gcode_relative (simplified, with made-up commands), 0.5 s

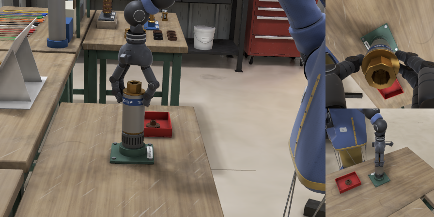R 708 122 201, 0 0 -100, 92 -40 0, 65, tips 0 -44 176, 15 43 178, -15 44 178. Camera 491 1727 750, 7 -94 -34, -99 -9 5

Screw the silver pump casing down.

G91 G1 X1.0 Y1.2 Z-1.0 A0.1 B0.1 C-55.2 S45.9
M100 (thumb) 0.0 30.9 -10.6
M100 (index) 0.0 -25.4 -7.1
M100 (middle) 0.0 -25.0 -6.7
